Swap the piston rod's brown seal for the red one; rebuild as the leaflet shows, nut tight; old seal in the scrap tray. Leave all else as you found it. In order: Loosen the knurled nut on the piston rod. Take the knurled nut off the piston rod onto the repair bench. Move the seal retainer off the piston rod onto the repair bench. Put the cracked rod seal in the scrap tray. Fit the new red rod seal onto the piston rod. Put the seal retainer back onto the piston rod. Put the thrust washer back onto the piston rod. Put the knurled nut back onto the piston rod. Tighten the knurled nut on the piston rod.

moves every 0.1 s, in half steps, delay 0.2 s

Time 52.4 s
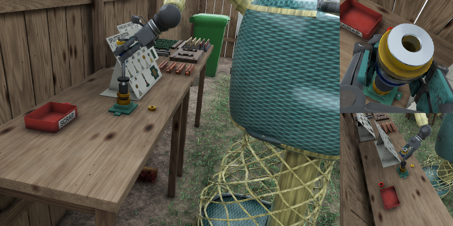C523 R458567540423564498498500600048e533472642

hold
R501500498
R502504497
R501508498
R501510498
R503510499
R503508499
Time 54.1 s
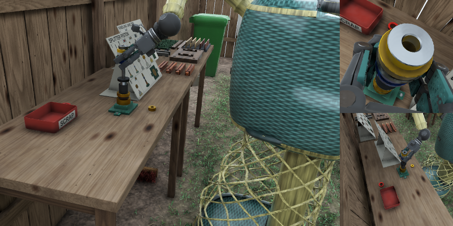C523 R458575540423564498498500600048e528476641

R500512500
R500510500
R501508498
R501508498
R501510498
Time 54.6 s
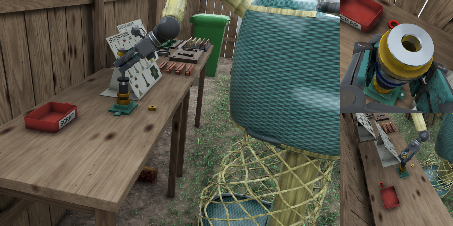C523 R458578540423564498498501600048e527479641

R501510498
R500510500
R500510500
R501508498
R501506498
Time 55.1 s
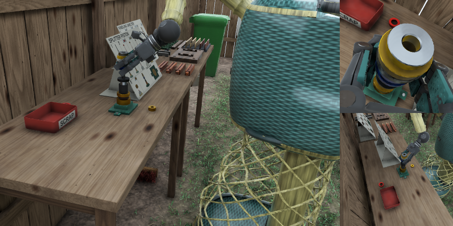C523 R458582540424564498498500600048e525481641

hold
hold
hold
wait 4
R499498497500500500510
hold
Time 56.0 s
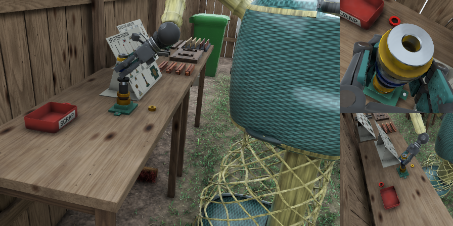C523 R458583540424564498498500600048e524481641

R499502497
R500512500
R502522501
R500530500500500500492
R500530500
